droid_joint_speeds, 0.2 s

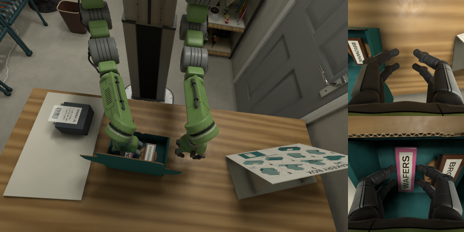R joints -21 9 63 23 39 -116 -26, 554 -15 850, 0 0 -100, 7 100 0, 45, tips 18 -30 146, 18 31 147, -18 31 146, -18 -31 147. L joints 2 1 75 32 48 -137 -46, 560 233 933, 0 7 -100, 8 99 7, 29, tips 18 23 146, 18 -22 146, -18 -23 147, -18 23 146. Torso joints 712. Base. Camera 756 87 1637, -44 10 -89, -5 99 13

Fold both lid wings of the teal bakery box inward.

[0.00, -0.02, 0.48, -0.14, 0.27, -0.48, 0.27, 0.58, 0.000, -0.016, 0.000, 0.000, 0.006, 0.000, 0.000, 0.006, 0.000, 0.000, -0.008, 0.000, 0.00, 0.00, 0.00, 0.00, 0.00, 0.00, 0.00, 0.77, 0.000, 0.000, 0.000, 0.000, 0.000, 0.000, 0.000, 0.000, 0.000, 0.000, 0.000, 0.000, 0.000, 0.000, 0.000, 0.00]
